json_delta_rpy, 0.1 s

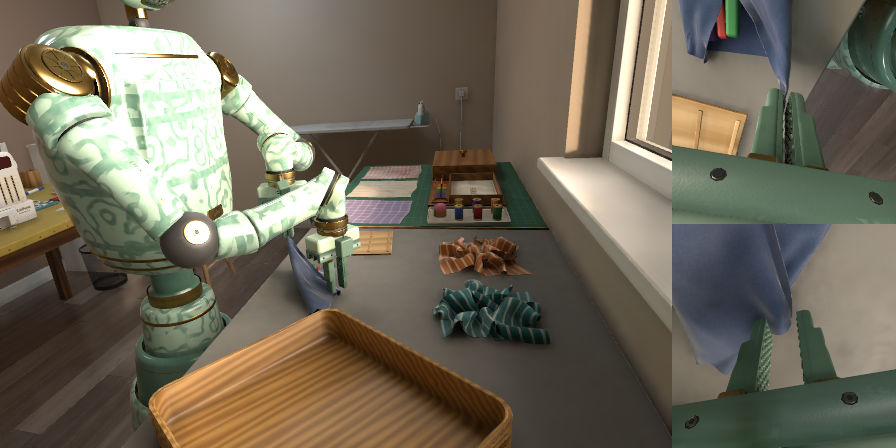R 411 6 29, 0 -1 -100, 56 83 -1, 22. L 259 123 102, 0 1 -100, -98 -22 0, 4. Base. Camera 670 -792 454, -28 90 -33, 96 27 -8

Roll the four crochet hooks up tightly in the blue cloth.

{"right": {"position": {"x": 0.2, "y": 0.1, "z": -3.4}, "rotation": {"roll": 0.4, "pitch": 0.0, "yaw": 0.2}}, "left": {"grip": 0.06}}
